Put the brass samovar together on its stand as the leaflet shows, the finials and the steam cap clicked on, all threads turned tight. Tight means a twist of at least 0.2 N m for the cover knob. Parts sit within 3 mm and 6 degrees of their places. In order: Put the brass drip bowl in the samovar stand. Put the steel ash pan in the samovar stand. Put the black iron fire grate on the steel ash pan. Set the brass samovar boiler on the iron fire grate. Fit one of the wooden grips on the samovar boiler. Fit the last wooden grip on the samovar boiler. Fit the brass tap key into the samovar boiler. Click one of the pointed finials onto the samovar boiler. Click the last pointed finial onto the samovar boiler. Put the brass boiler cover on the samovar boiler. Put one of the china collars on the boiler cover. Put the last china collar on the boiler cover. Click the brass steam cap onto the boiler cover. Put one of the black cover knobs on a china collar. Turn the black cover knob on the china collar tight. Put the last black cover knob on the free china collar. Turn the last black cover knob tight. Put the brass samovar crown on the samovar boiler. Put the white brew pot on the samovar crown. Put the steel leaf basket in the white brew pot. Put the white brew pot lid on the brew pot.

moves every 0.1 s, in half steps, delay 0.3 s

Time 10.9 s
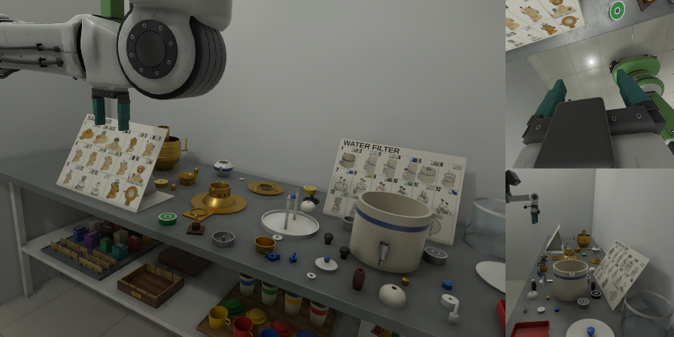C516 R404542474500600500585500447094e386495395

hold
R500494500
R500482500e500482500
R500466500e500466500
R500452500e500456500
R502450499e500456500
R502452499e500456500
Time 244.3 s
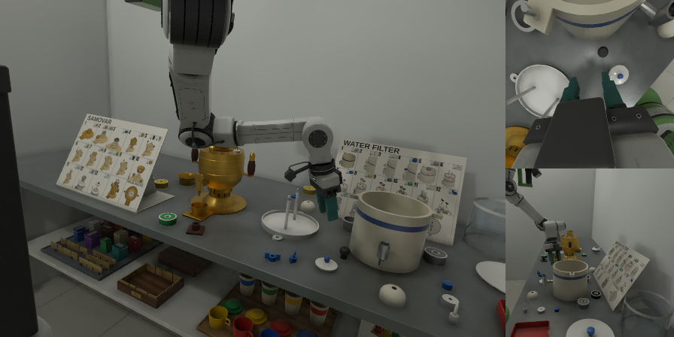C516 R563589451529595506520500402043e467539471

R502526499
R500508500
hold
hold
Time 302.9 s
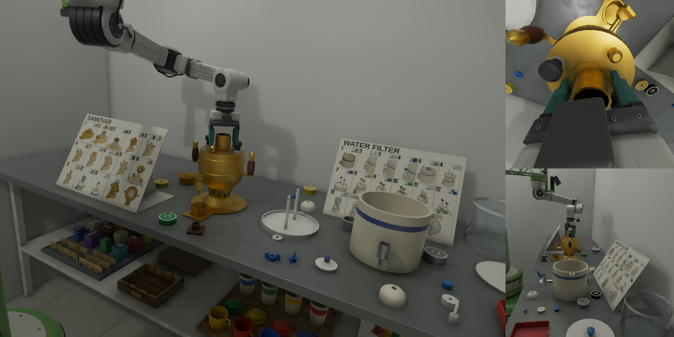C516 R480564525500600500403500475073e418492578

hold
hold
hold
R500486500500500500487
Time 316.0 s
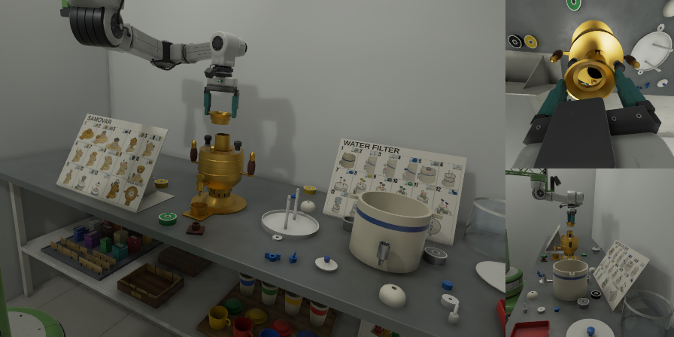C516 R478536526500600501597500478087e418487579

hold
hold
R500508500
R500516500
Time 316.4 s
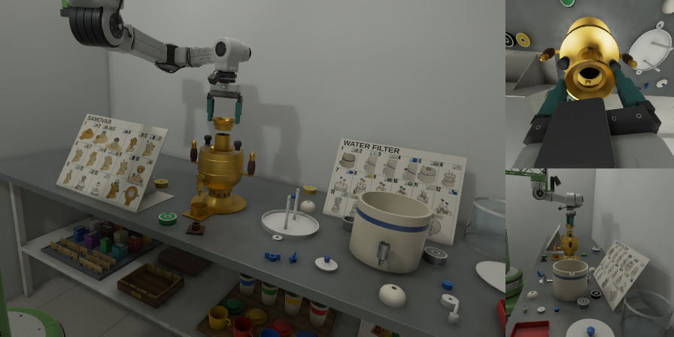C516 R480540524500600500598500478087e418489579

R500518500
R500516500
R500512500
R500508500
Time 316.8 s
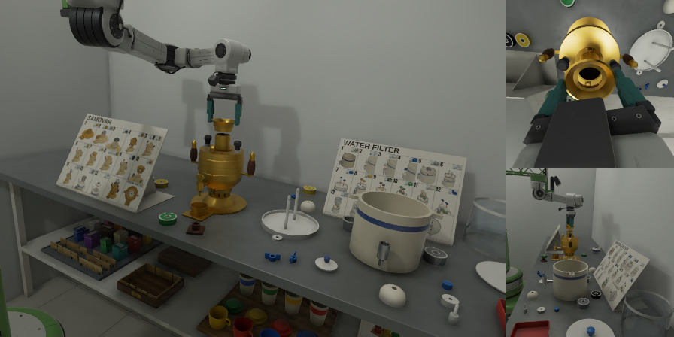C516 R480541525500600500597500478087e418490579

R500506500
R500508500
R500510500
R500510500
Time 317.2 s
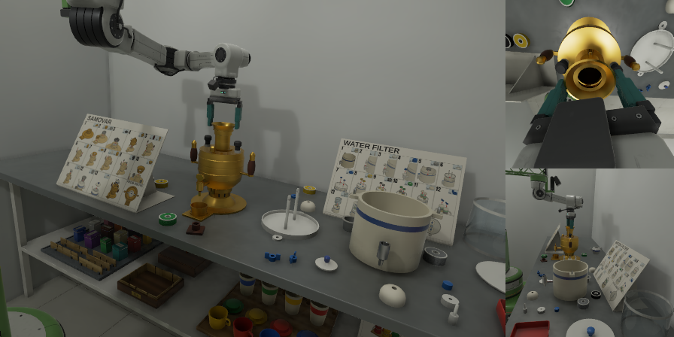C516 R480544525500600500597500478087e417492578

R500510500
R500510500
hold
hold
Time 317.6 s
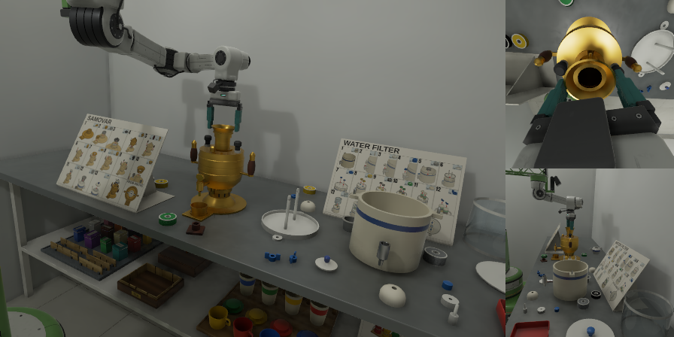C516 R480547525500600500597500478087e417493578

R499500498500500500510
hold
hold
hold
hold
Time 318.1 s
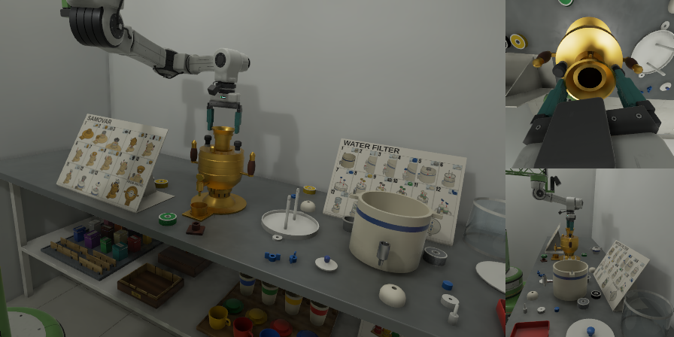C516 R480548525500600500598500478087e417494578

R500500500
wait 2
R500478500
R499458506
R499450527
R498458550e469468514
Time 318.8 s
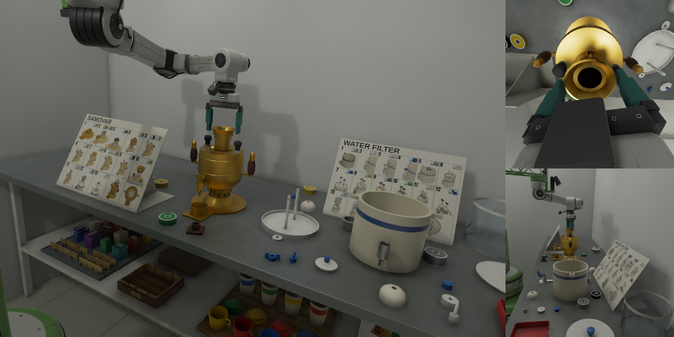C516 R480548525500600500598500478094e417494578

R496474573e451478517
R497494584e449490513
R496524590e448508509
R497548592e450520505
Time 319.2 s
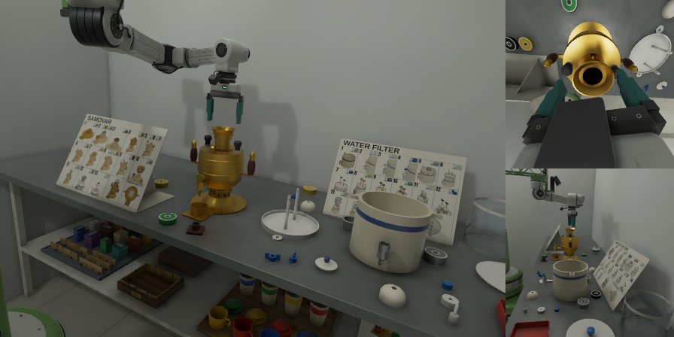C516 R480539530500600500598500478094e414489580

R497562592e455526502
R497564592500500500500e463528499
R497564592e472524498
R497564592e476522497
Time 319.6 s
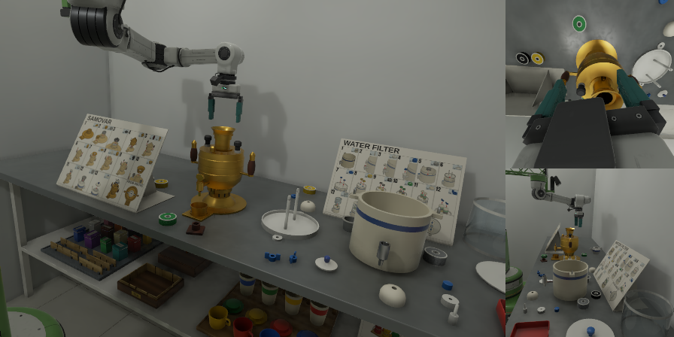C516 R479543549500600500597500478094e403489582

R497564592e482526495
R496564593e489524495
R496562593
R497562592
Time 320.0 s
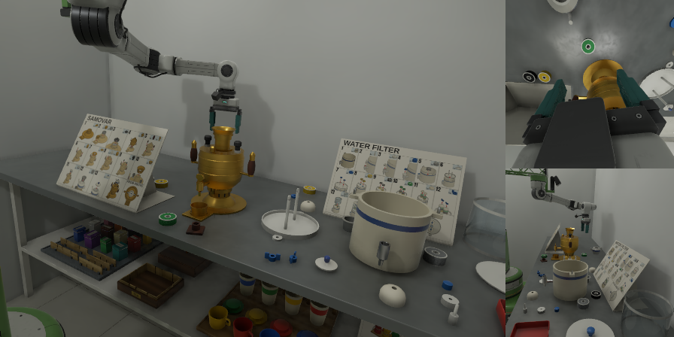C516 R478557569500600499597500478094e397495581

R499564590
R498564589
R498568582
R500570570e535522488
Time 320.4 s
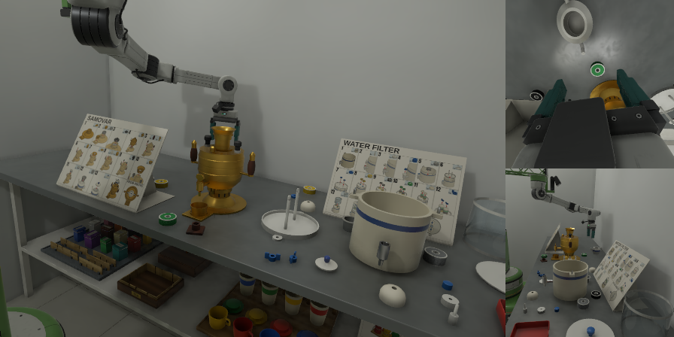C516 R477571589500600499597500478094e396500580

R501562543
R502548518
R502528503
hold
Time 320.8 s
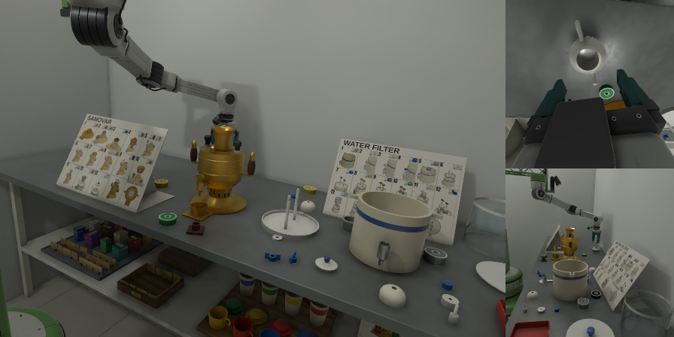C516 R476587608500600499597500478094e404507577

hold
hold
R502512499
R503526498
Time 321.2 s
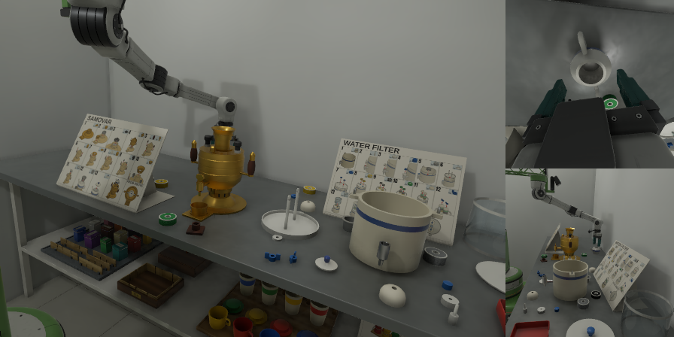C516 R476593609500600500597500478094e405509576

R503532498
R502528499
R502526499
R500526500
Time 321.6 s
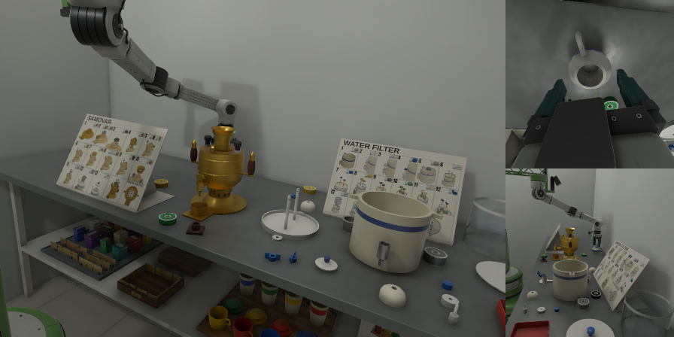C516 R477596608500600500597500478094e406511575

R500526500
R500526500
R500522500
R500518500
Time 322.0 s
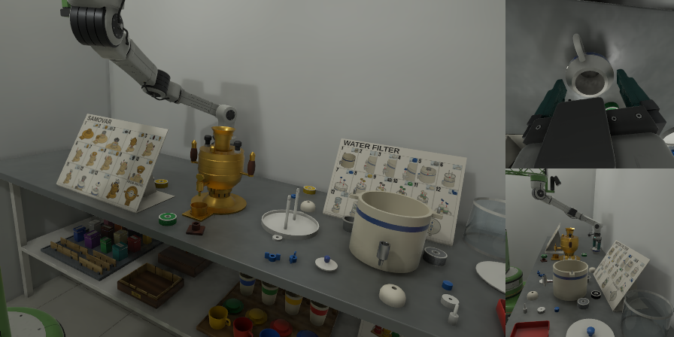C516 R477602608500600500597500478094e408514573

hold
hold
hold
R500500500501500502460
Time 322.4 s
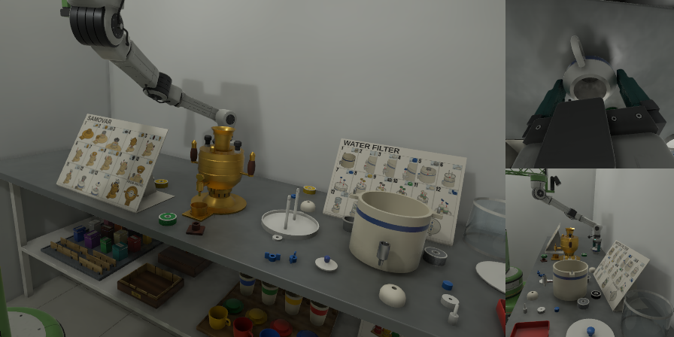C516 R477607608500600500597500478094e410516572

R500500500501500502460
R499500498500500500460
R499500498500500500460
R500500500500500500490
R500500500500500500490
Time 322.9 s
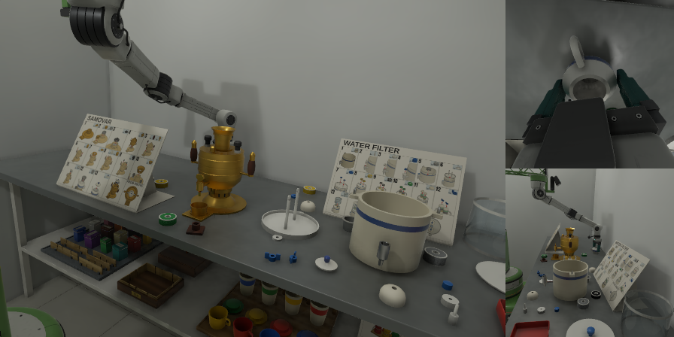C516 R477607608500600500597501478091e411516571

R500500500500500500490
hold
hold
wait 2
R500482500
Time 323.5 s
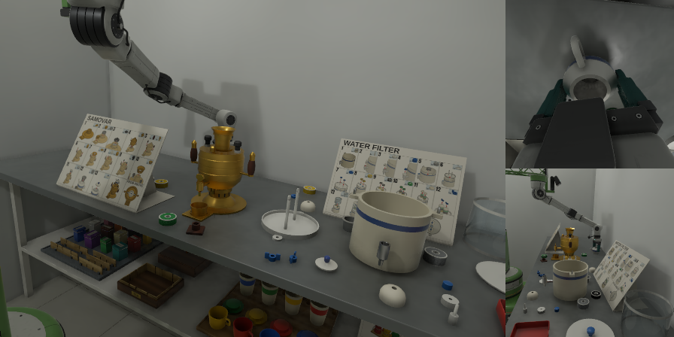C516 R477607608500600500597501478089e411516571

R499460498e481478515
R500436493499504498500e471466522
R501426484499510498500e469464521
R501428470500520500500e468466520
R501436456500530500500e471470518
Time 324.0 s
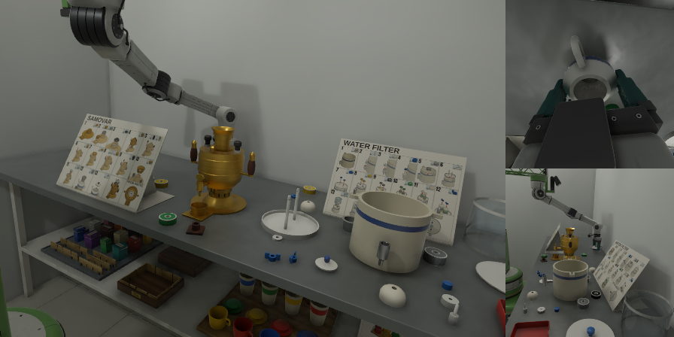C516 R477600608500600500597500477089e407513574

R503440447498536501500
R502440446498538501500
R502442443500538500500
R502442446500538500500
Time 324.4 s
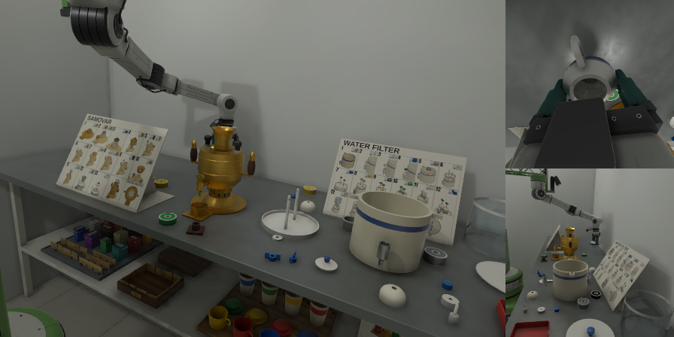C516 R477587601500600501592500461089e402507577

R502442446498538501500
R502440446498538501500e495464511
R502442443500538500500e495462511
R502442446500536500500e498468508
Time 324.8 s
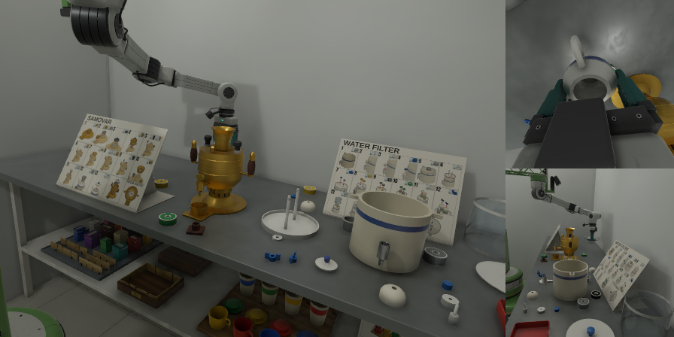C516 R478575589500600501578500437089e397502579

R502442446498536501500e505470507
R502440446498538501500e505466507
R503440444500538500500e509464506
R503442444500536500500
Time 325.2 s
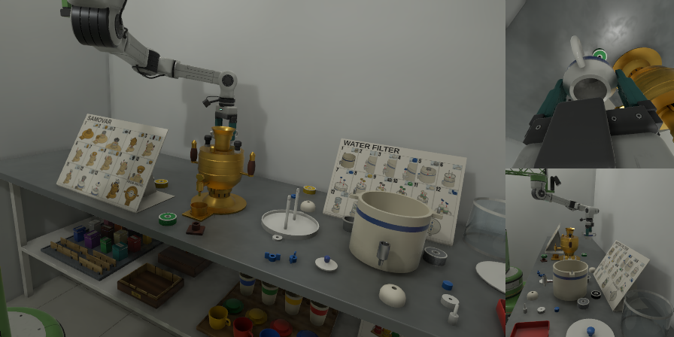C516 R478563577500600500558500418089e396495581

R502442443500536500500
R502442446500538500500
R502442446498538501500
R502442446498538501500
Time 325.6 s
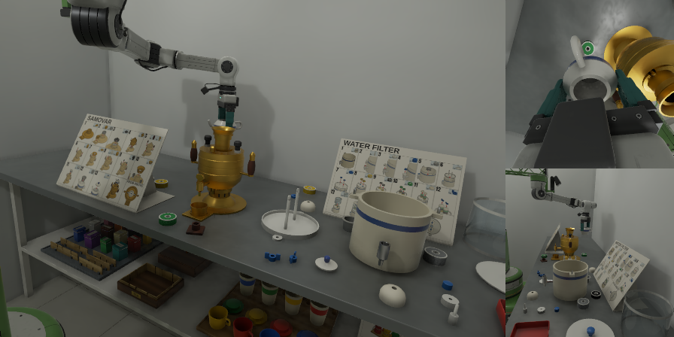C516 R479550566500600500533500406089e398488583

R502442446500536500500e520462501
R500444444500536500500
R503448440500538500500
R502456436500538500500
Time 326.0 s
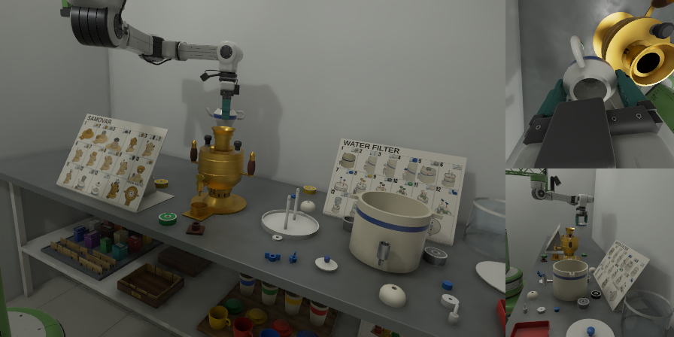C516 R479538554500600500505500400089e401482583

R502470428500538500500
R502482426498536501500
R502490426498536501500e545492491
R503496433500536500500e542494491
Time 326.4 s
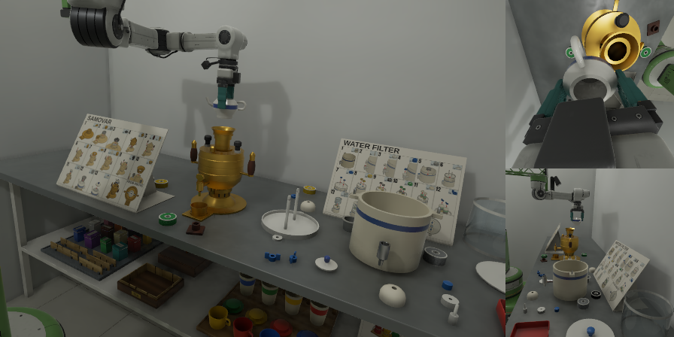C516 R479528541500600501478501403089e407475582

R501512456500530500500e530504491
R501524477500524500500
R499518491500514500500
hold
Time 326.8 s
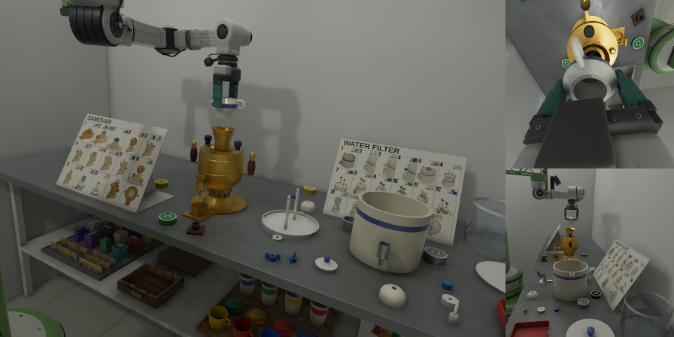C516 R480527526500600500453500412089e417473580

hold
hold
R502510503
R502520503500502500500
R501522502
